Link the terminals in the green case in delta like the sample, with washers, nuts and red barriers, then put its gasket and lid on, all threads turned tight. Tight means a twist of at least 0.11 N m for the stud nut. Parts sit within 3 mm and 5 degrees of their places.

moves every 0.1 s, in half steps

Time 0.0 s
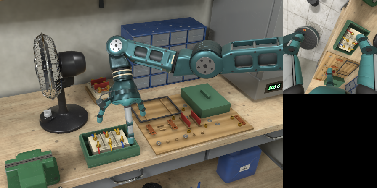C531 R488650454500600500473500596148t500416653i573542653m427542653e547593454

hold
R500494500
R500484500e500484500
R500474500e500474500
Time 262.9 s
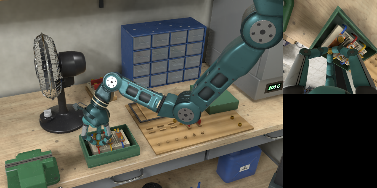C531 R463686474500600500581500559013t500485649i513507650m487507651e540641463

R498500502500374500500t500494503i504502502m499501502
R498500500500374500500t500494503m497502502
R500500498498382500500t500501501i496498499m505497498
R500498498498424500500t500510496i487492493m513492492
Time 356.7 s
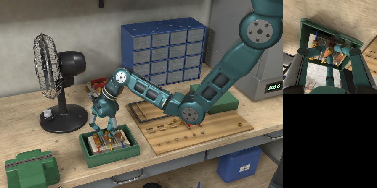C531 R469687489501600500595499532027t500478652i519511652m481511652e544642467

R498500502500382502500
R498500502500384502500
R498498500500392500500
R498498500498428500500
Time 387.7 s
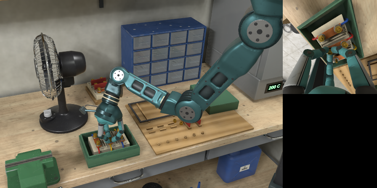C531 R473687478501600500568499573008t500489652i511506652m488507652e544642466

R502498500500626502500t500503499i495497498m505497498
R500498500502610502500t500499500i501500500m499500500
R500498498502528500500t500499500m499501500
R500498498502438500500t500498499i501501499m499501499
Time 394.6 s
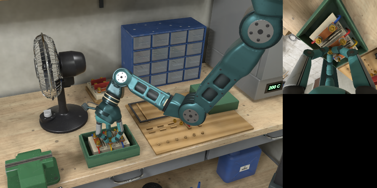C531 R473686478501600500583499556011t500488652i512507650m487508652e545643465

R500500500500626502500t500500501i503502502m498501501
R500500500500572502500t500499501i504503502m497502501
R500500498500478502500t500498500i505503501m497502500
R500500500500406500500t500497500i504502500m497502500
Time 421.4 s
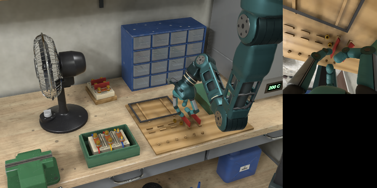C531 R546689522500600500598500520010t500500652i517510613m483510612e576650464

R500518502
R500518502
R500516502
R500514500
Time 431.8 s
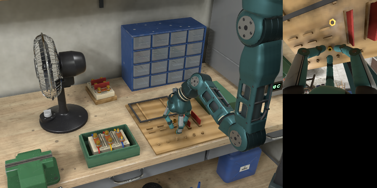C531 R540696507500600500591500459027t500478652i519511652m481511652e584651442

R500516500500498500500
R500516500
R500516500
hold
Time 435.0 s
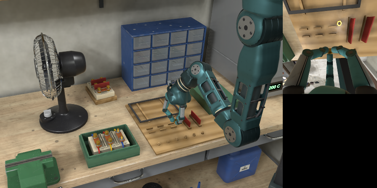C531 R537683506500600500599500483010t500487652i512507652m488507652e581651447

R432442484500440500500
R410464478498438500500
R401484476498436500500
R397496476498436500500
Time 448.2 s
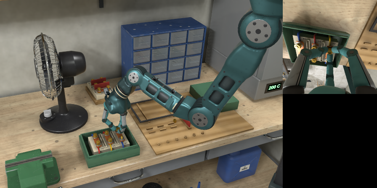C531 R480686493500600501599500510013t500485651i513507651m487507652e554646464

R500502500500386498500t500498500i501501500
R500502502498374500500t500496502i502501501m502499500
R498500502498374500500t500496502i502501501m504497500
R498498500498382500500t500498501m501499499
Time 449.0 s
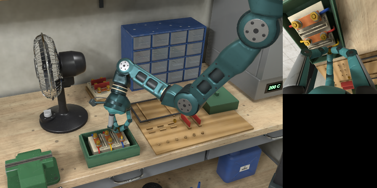C531 R480687493500600500556500583009t500487650i511506650m489506652e543640474

R500498500500620500500t500504498i492495495m512493493
R500498500500626500500i493496496m510494494
R500498500502626500500t500502499i498499499m503498498
R498498500502610502500t500500499i501500500m499500500
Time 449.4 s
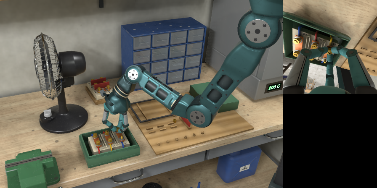C531 R480686493501600500599499511011t500486650i512507651m489507652e552645466

R498498500500526502500t500499500
R500500498500436500500t500498500i501501500m499500500
R500502500500386500500
R500502502500376500500t500498502i503502501
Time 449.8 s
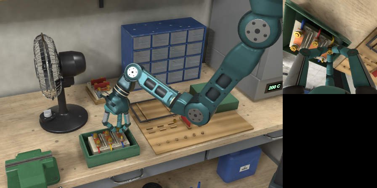C531 R480686493500600500587500550015t500484650i514508651m487507652e551645467

R498500502498374500500t500498501i499500500m503498499
R498498500498382500500t500504498i492495496m510494494
R498498498498422500500t500511495i485491492m517490490
R500498500500476500500t500511495i485491491m518490489
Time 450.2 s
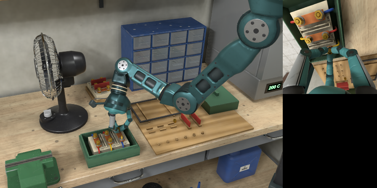C531 R480687493500600500537500593009t500487649i511506650m489506651e542639474

R500498500500544500500
R500500500500596500500
R500498500500620500500
R500498500500624500500t500506497i489494494m513493492
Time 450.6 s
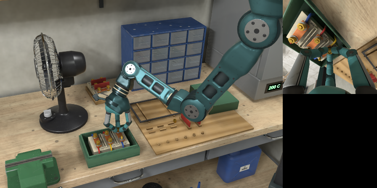C531 R480687493501600500585500552009t500486650i511506650m490506651e548643470

R498500500500626500500t500502499i496498498m504498498
R498498500502610500500t500499500i501500500m499500500
R500498500502528502500t500499500
R500500498500444502500t500499500i501500500m500500499
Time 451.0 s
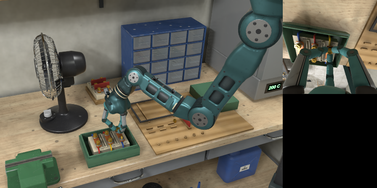C531 R480686493500600500600500509012t500485650i513507651m488507652e554646464

R500500500500434500500
hold
Ri499500499
hold
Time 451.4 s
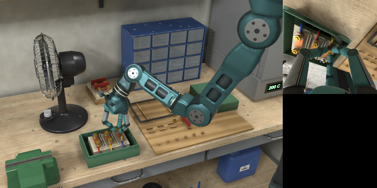C531 R480686493500600500595500531013t500485650i513507650m487508651e552645466

Rt500501500
hold
R500502500500474500500m502499500
R500502500500426500500
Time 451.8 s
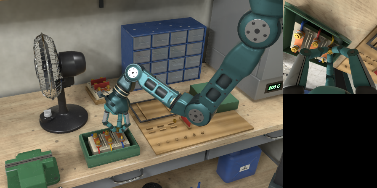C531 R480686493500600501591500542013t500485650i513508650m488507651e551645467

R500500502500390500500t500500501i498499499m504498498
R498500502498376500500t500504498i493496496m508495495
R498500500498402500500t500509496i488493494m513492492
R498498500498448500500t500510495i487492493m514492492
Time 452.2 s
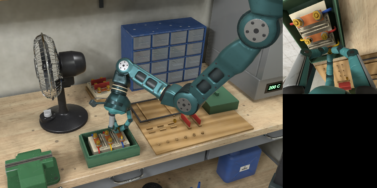C531 R480687493500600500539500592010t500486650i512507650m489506651e542639474

R498498500500510500500i487492493m515492491
R500498500502572500500
R500498500502612500500
R500498498500626500500t500509495
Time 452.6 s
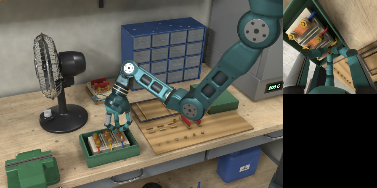C531 R480687493501600500579499561009t500486650i511506650m489506651e547642471

R500500500500626500500t500505498i494496497m507496496
R500500500500624500500t500500501i499500500m499500500
R500498500502572502500t500499500i501500500
R500500498502478502500m499500500
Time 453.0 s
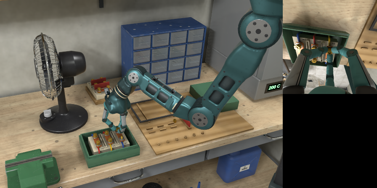C531 R480686493500600500600500502012t500485651i512507650m488507651e554646464

R500500498500406500500t500500499
R498500502500378500500
R498500502498374500500t500496502i504502502m502499501
R498500502498374500500t500498501i501500501m501500500
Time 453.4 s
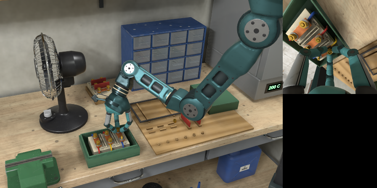C531 R480687493500600500565500576016t500482651i514508651m487507652e547643470

R498500500498400500500t500504499i493496497m508495496
R498498500500448500500t500511495i485491492m514492491
R500498500500510500500t500512494i485491490m516491489
R500498500500572500500t500510495i485491491m517490489
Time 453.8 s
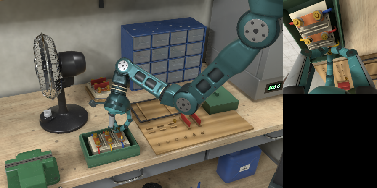C531 R480687493500600500547500588009t500487650i511506650m489506651e542639474

R500498500500612500500t500508497i488493493m514492492
R500498498500624500500t500506498i490495495m512493494
R500498498500626500500t500503499i495497498m506497497
R500498498502626500500t500500499i499500500m500500499
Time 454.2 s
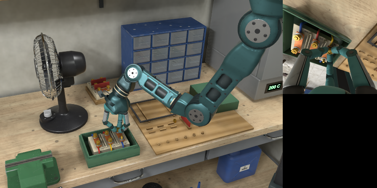C531 R480687493501600499598499521010t500486651i511507651m489507651e551645467

R500498500502572502500t500499499i500500499m499500499
R500500500500478502500t500499499i500500499m499500499
R500500500500406500500
R500500500500378500500
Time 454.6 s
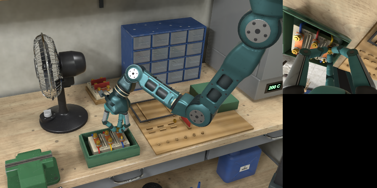C531 R480686493500600500592500540013t500484650i513507651m487507651e552645466

R498500500500374500500t500495503i503502502m501500502
R498500502500374500500t500498501i499500500m501500500
R498500500500400500500t500505498i492495496m508495496
R500500500498448500500t500512494i484491490m515491490
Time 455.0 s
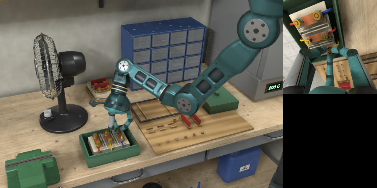C531 R480687493500600500538500592011t500485650i512507650m488507651e542639474

R500500500498512500500t500511495i485491491m515491490
R500498500500572500500
R500498500502610498500t500505498i489494494m511493493
R500498498500624500500t500504498i491495495m509495494
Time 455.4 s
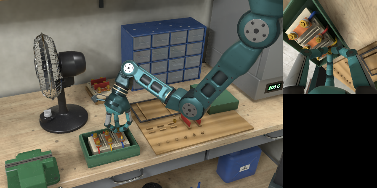C531 R480687493501600500579499561010t500486650i511506650m489506650e547642471

R500498498500626500500t500502499i495497498m505497498
R500498498500626500500t500501500i499500500m501500500
R498498500502572502500t500499500i500500499m499500500
R500500500502478502500i500500499
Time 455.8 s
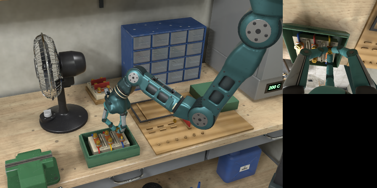C531 R480686493500600500600500502013t500485650i512507651m487507651e554646464

R500500500502406500500
R500500500500378500500
R498500502500374500500t500495502i504502502m501500502
R498500502498374500500t500499501i499499500m501499500
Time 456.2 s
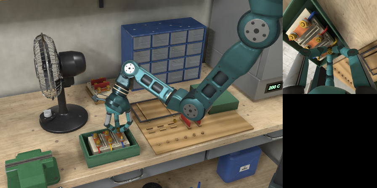C531 R480687493500600501565500576016t500482651i514508651m487508652e547643470

R498500500498402500500t500505498i491495496m509495495
R500500500498448500500t500512495i484491491m516491490
R500500500500510500500t500511495i485491491m516491490
R500498500502572498500
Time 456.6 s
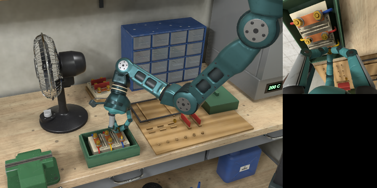C531 R480687493500600500547500588009t500486650i511506650m489506651e542639474

R500498500502612498500t500506497i489494493m512493492
R500498498500624500500t500504498i491495495m510494494
R500500498500626502500t500502499i495497498m505497497
R500500498500626502500t500501500i499500500m501500500
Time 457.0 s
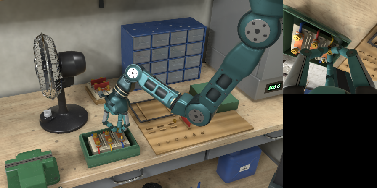C531 R480687493500600500598500521011t500486650i511507651m488507651e551645467

R500498500500572502500t500499500i500500499m499500500
R500500500502478500500
R500500500502406498500i500500499
R500500500500378500500
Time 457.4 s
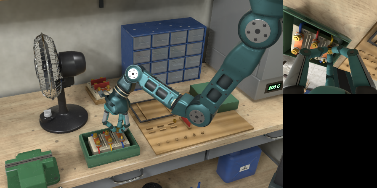C531 R480686493500600501592499540013t500485650i513507650m488507651e552645466

R498500502498374500500t500495502i504502502m501499501
R498500502500374500500t500498501i499500500m501499499
R498498500500400500500t500505498i492495496m509495495
R500498500498448500500t500512494i484491491m516491490
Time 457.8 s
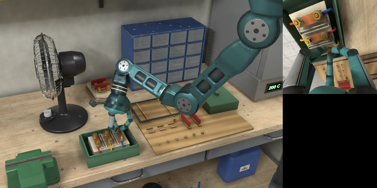C531 R480686493500600500538500593011t500485650i512507650m489507651e542639474

Rt500512494i485491491m516491490
Rt500509496
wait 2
Rt500508496
R498498498
hold
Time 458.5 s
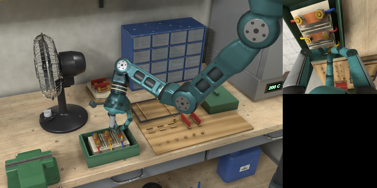C531 R480687493500600500536500593009t500487650i511506650m489506650e541638475

hold
hold
R498498500500508500500
R498498500502548500500
R500498500502594500500
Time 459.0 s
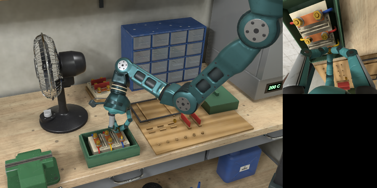C531 R480687493501600500547500588009t500486650i511506650m489506650e543640474

R500498498500620500500
R500498498500626502500t500506497i490495494m512494493
R498498498502626502500t500502499i496498498m504498498
R498498500502610502500t500499500i501500500m499500500
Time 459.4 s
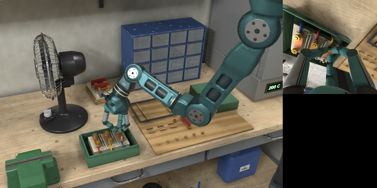C531 R480687493501600500598499521010t500486650i511507650m489506651e552646466

R498498500500526500500t500499500
R500500500500436500500
R500500500500386500500
R500502502500376500500t500498503i503502502m497502502
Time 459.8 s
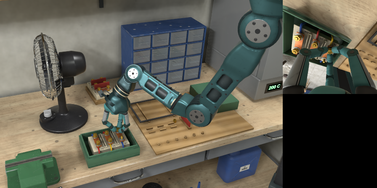C531 R480686493500600501591499540013t500485650i513507650m488507651e551645467

R498500502498374500500t500498501i500500501m501500500
R498500500498382500500t500504498i492495496m509495495
R500498498498422500500t500511494i485491491m516491490
R500500498498476500500t500511495i485491491m517490490
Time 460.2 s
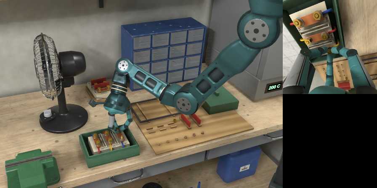C531 R480686493500600500538500592010t500486650i511506650m488507651e542639474

R500500500500544500500
R500498500500596498500
R500498498500622500500
R500500498500626500500t500507497i489494494m512493493
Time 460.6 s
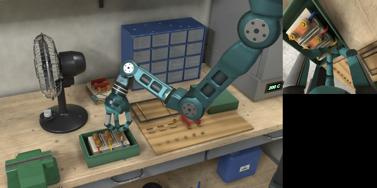C531 R480687493501600500579500561009t500487650i511506650m489506651e548643470

R500498498502624500500t500502499i496498498m504498498
R500498498502608500500t500499500i500500499m499500500
R498500498502528502500t500499500i501500500m499501500
R500500498500438500500
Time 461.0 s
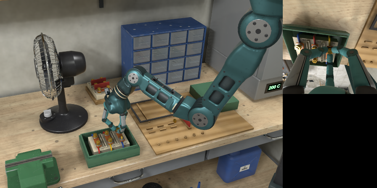C531 R480686493500600500600500502013t500485650i513508651m487507651e554646464

R500500502500386500500
R500500502500374500500t500499502i503502501m500500501
R498502502500374500500t500496502m502499501
R498500500500382500500t500502499i496497498m504497498
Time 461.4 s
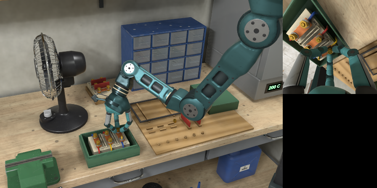C531 R480687493500600501565499576016t500483652i515509652m487508652e546642471

R498498500498424500500t500508496i487493494m512493493
R500498500498476500500t500513493i482490489m517490488
R500500500500544500500t500510495i485491491m516491489
R500500500502596498500
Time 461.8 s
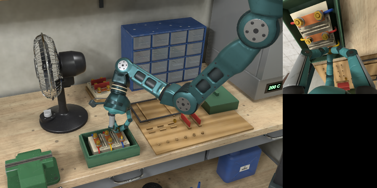C531 R480687493500600500547500588009t500487650i511506650m488507651e543640474

R500498500500622500500t500504498i492495496m510494494
R500498500500624500500i493496496m508495495
R500498500500624500500t500501500i497498499m503498499
R500500498502608500500t500500499i500500499m499500500
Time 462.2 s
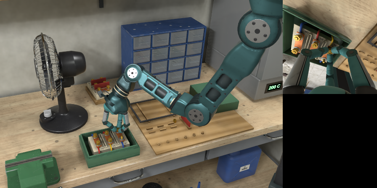C531 R480686493501600500598499521010t500487650i511507650m488507651e552645466

R500500498502528502500t500499500i501500500
R500500498500438500500m500500499
R500500500500386500500
R500500502500374500500t500495502i503502501m500500501
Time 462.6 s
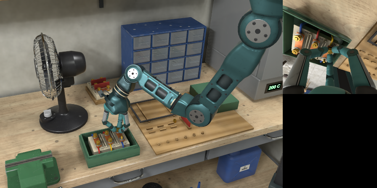C531 R480686493500600501592499540013t500485650i513508651m487507651e551645467

R500500502498374500500t500496502i502501501m498501501
R498500500498382500500t500503499i494497498m506497497
R498498498498424500500t500511495i487492493m513492492
R500498498500478500500t500514493i483490490m517490490
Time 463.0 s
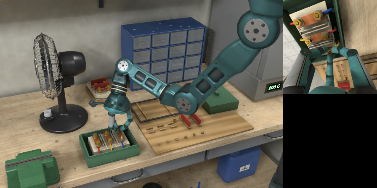C531 R480687493500600500538500592010t500486650i512507650m488507651e542639474

R500498500500544500500t500510495
R500498500500594500500t500509496i486492491
R500498500500620500500t500504498i492495495m509495495
R500498500502624500500i493496496m508496496
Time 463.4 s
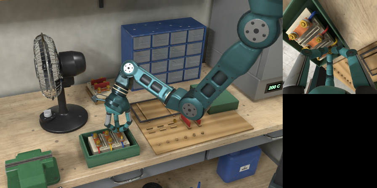C531 R480687493501600500579499561009t500487650i511506650m489506651e548643470

R500498500502626500500t500502499i497499499m503498499
R500498500500610502500t500500499i500500499m499500500
R500500498500528502500t500499500i501500500
R500500498500436500500m500500499
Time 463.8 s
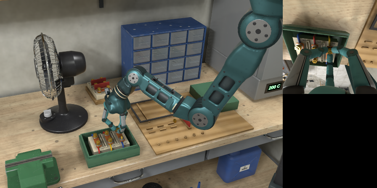C531 R480686493500600500600500502013t500485650i513507651m487507651e554646464

R500500500500384500500
R498500502500374500500t500495503i503502502m500500502
R498500500500374500500t500497502i502501501m498501501
R498500500498382500500t500503498i494497497m506497497
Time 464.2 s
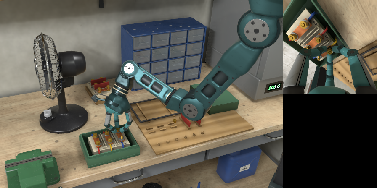C531 R480687493500600501565499576017t500482652i515508652m486508652e546642471

R500500500498424500500t500511495i486492493m513492492
R500498500498478500500t500514493i482490490m518490489
R500498500500544500500
R500498500500586500500t500505498i490495495m511494494
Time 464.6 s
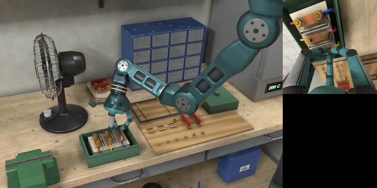C531 R480687493500600500547500588009t500487650i510506650m489507651e543640474

R500498498500572500500
Rt500507497i489494493m512493493
Rt500509496i486492492m514492492
Rt500510495i484491490m516491490
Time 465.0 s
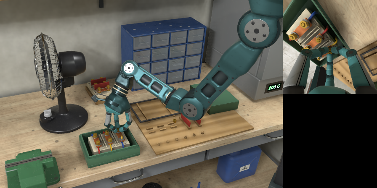C531 R480687493500600500573500569009t500487650i511506651m489507651e547642471

R500498500500508500500t500506497i488493493m512493493
R500498500502550500500t500505497i490495494m511494494
R500500500502594500500t500504498i492496496m508496496
R500500498500618500500t500502500i497499499m503498499
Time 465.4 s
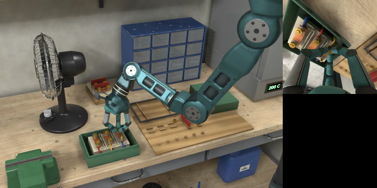C531 R480687493501600500591499542009t500487650i511506651m488507651e550644468

R500498498500608502500t500500499i501500500m500500499
R500500498500528502500t500499500m499501500
R500502500500438500500t500499499i501501499m499501499
R500500500500386498500t500499500
